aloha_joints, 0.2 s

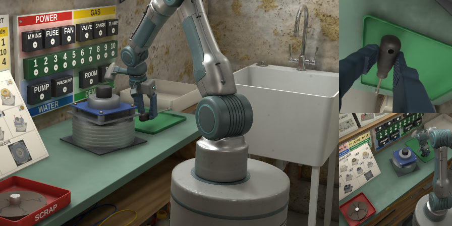R joints 36 29 107 -23 39 79, 444 -376 55, -4 -27 -96, 99 -13 -1, 32. Torso joints 75. Base. Camera -357 1470 632, 34 -90 -27, -93 -36 4
[0.629, 0.505, 1.867, -0.401, 0.673, 1.373, 0.36, 0.075, 0.000, 0.000, 0.000]

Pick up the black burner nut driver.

[0.658, 0.363, 1.944, -0.264, 0.748, 1.041, 0.00, 0.075, 0.000, 0.000, 0.000]
